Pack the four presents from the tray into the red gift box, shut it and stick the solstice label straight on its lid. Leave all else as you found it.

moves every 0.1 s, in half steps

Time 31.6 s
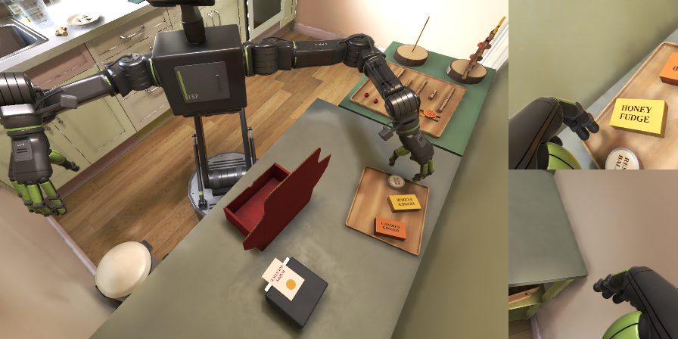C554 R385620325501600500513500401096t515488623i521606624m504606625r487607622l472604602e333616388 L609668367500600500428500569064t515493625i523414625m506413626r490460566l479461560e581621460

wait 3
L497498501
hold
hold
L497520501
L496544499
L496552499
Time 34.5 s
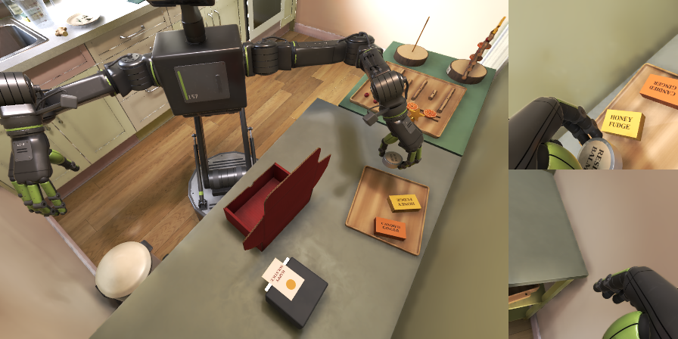C554 R385620325501600500513500401096t515488623i521606624m504606625r487607622l472604602e333616388 L593652367501600500428501569046t515486625i524426625m506425626r490459558l479460553e581619459

L413436501501498503500
L410436502r500499498l500499499
L409438504
L408442503e497468467
L403450504
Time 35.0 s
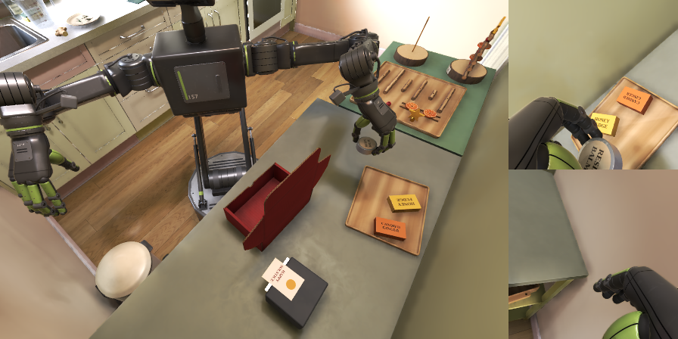C554 R385620325501600500513500401096t515488623i521606624m504606625r487607622l472604602e333616388 L568636368500600500427500568046t515486625i524426625m506425626r490458556l478459552e581614451

L400456507i499506499r500499499l500499499
L396468512
L395474516499502502500
L394482511
L392494504e473454433
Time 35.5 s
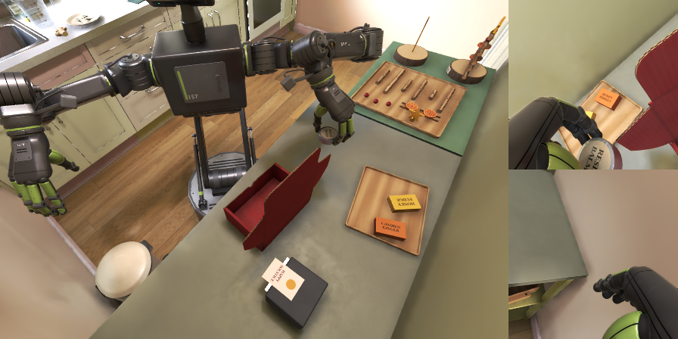C554 R385620325501600500513500401096t515488623i521606624m504606625r487607622l472604602e333616388 L540629370500600500427500569046t515486625i524426625m506425626r490457555l478458551e578604438

L391512489e466446429
L397528474e455436429
L410542460e449446427
L424552452e449472423
L432556446e448494418
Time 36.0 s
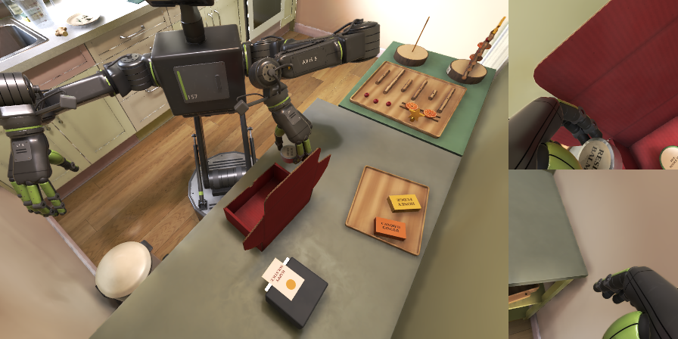C554 R385620325501600500513500401096t515488623i521606624m504606625r487607622l472604602e333616388 L517638362500600501427500569046t515486625i524426625m506425626r490457555l478458551e565591418

L436556441e446504419
L440554436498500499500e441510422
L445552434e442516429
L448552431e442522435
L453552430e444526442
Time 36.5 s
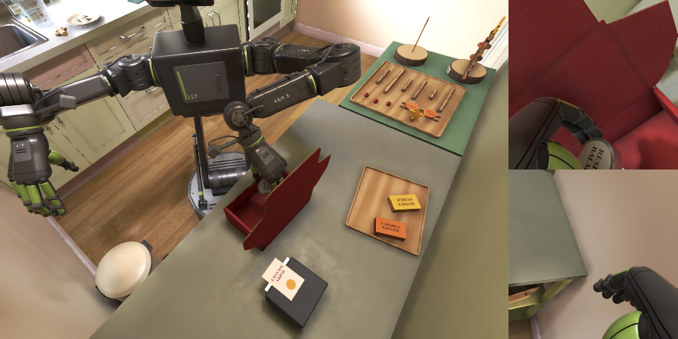C554 R384621325501600500513500401096t515488623i521606624m504606625r487607622l472604602e332616388 L499655342501600501427500569046t515486625i524426625m506425626r490457555l478458551e549594397

L459544441e451526453
L469532455e463518468
L485518476
hold
hold
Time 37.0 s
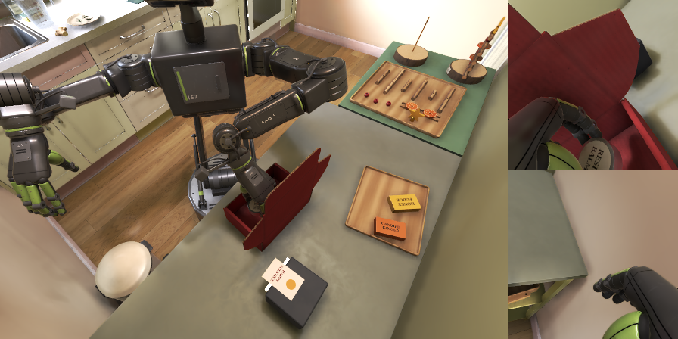C554 R384620325501600500513500401096t515488623i521606624m504606625r487607622l472604602e332616388 L494662334501600500427500569046t515486625i524426625m506425626r490457555l478458551e540598389

hold
hold
hold
L504496501
hold
hold
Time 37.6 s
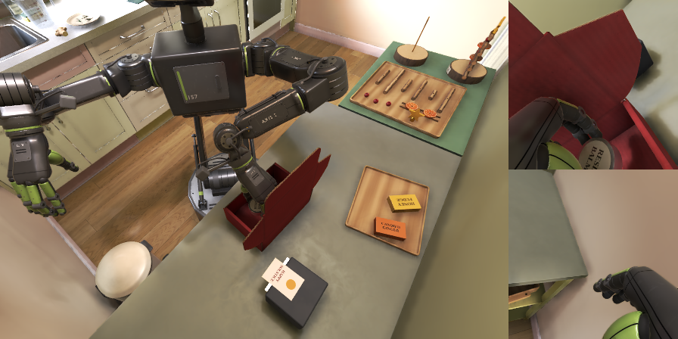C554 R384620325501600500513500401096t515488623i521606624m504606625r487607622l472604602e332616388 L494661334500600500427500569046t515486625i524426625m506425626r490457555l478458551e541598389

L503498503
hold
hold
L499530504
L497562508
L500580506t502487498
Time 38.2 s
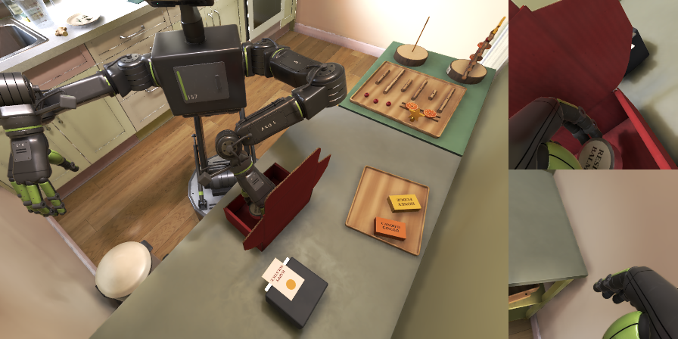C554 R384620325501600500513500401096t515488623i521606624m504606625r487607622l472604602e332616388 L494670334500600500427500569046t515486625i524426625m506425626r490457555l478458551e541602388

L501580503
L501566503e493532489
L501548503t500490499i499505499m500505499e496518494
L501526503t500497500i500502500m500502500
Lt500501500i500499500m500499500
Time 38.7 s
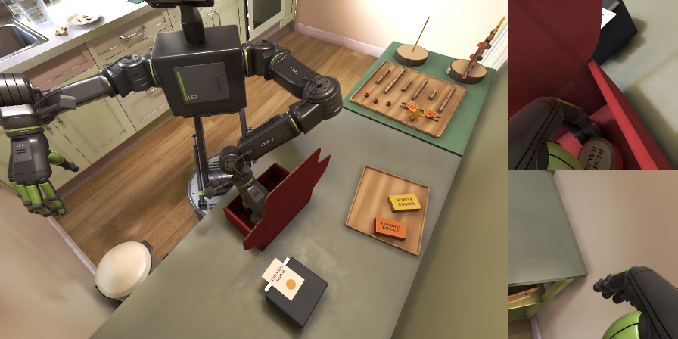C554 R384620325501600500513500401096t515488623i521606624m504606625r487607622l472604602e332616388 L494684335500600500427500569047t516487624i524425626m506424626r490457555l478458551e539610385

Lt500503500i500497500m500497500
Lt500505500i500495500m500495500
Lt499505500i500492500m500493500r500502504l501502504
Lt499500500i500494500r500501503l500501503
L502492501i500497500m500498500r500502506l501502506
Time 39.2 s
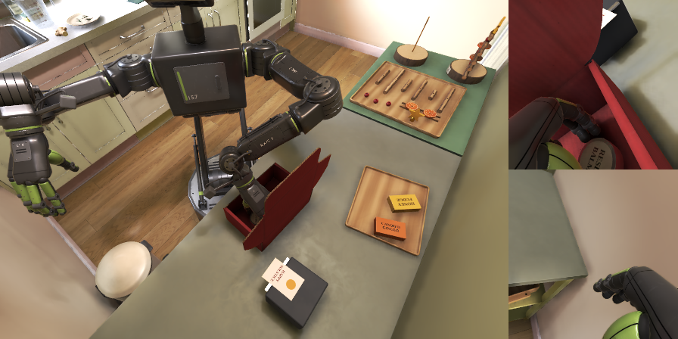C554 R384620325501600500513500401096t515488623i521606624m504606625r487607622l472604602e333616388 L494684335500600500427500569060t516492624i524417626m506417626r490458558l478460553e539610385

L499462497r500501504l500501503
L501428498t500503500i500497500m500496500l500500503
L509412522499504502500t500503500r500500502l500500502
L520412552500508500500r500500502e543446541
L524414566500512500500i500499500r500500502l501500502
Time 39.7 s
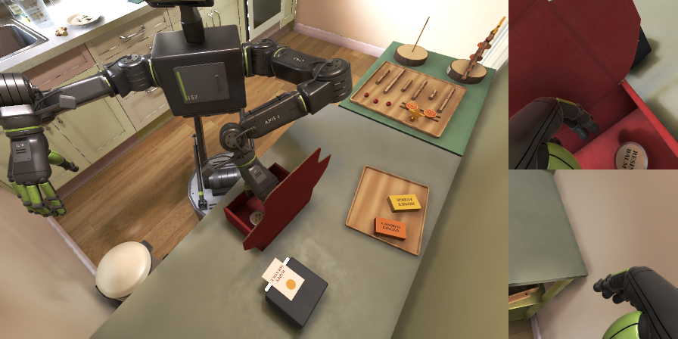C554 R384620325501600501513500401096t515488623i521606624m504606625r487607622l472604602e333616388 L495667339500600500429500571064t515493624i524414626m506413626r490459563l478461558e544600391

L522418569500512500500r500500502
L527422569502512501500r500500502
L534422567502514501500
L546424563500514500500
L558428559500514500500e559484585
